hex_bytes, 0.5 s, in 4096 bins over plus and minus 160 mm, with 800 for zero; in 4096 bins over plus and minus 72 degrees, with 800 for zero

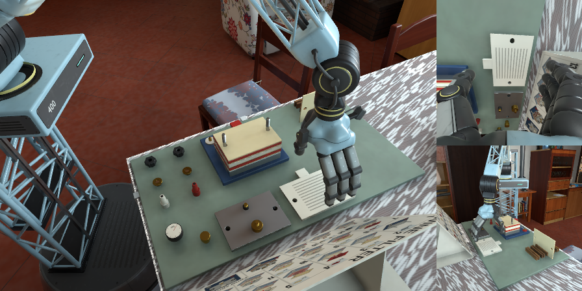R 195 606 467, 2 100 -7, 38 -7 -92, 143, tips 0 -85 176, 30 82 178, 0 82 178, -30 82 178. Base. Camera 709, -7 73 68, 100 9 0

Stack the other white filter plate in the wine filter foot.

8017F889583C8078010F1800800800800800800800800800800800800800800800
